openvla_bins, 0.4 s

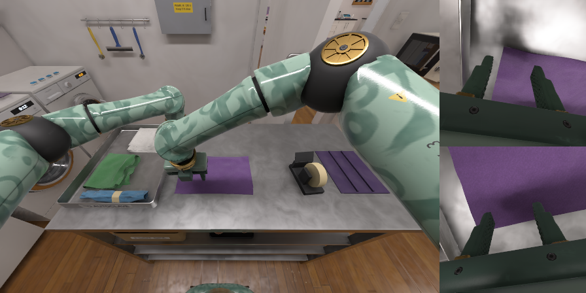R -86 102 488, 6 56 83, 100 -4 -4, 53. L -138 18 580, 4 75 66, 100 -3 -2, 52. Base. Head 0 45. Camera 475, 0 -71 -71

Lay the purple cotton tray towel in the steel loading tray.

96 133 144 128 128 128 123 128 137 137 128 128 128 121 128 128 128 128 128
